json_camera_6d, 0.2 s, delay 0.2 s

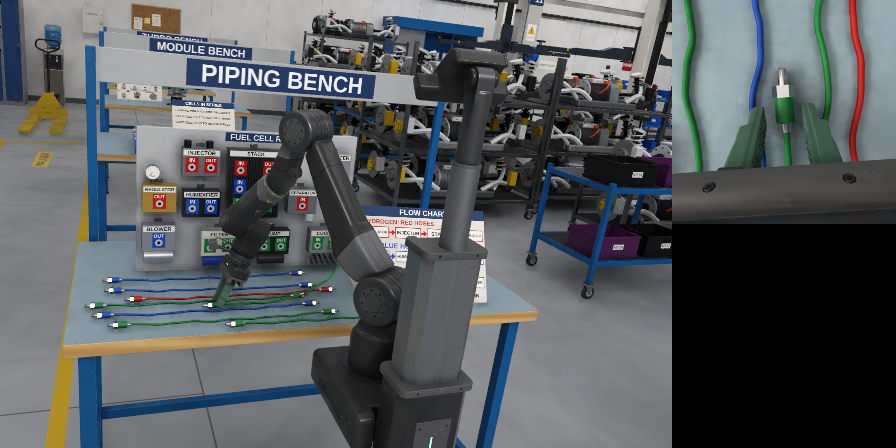R -333 215 1658, -46 88 12, -38 -31 87, 30. Base. Camera 753, 11 -95 -30
{"arm": {"position": [-0.333, 0.215, 1.658], "rotation": [-0.804, -0.355, -0.478, -0.380, -0.312, 0.871], "gripper": 0.030}, "base": [0.000, 0.000, 0.000]}

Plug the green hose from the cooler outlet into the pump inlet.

{"arm": {"position": [-0.336, 0.223, 1.659], "rotation": [-0.807, -0.357, -0.471, -0.373, -0.310, 0.874], "gripper": 0.000}, "base": [0.000, 0.000, 0.000]}
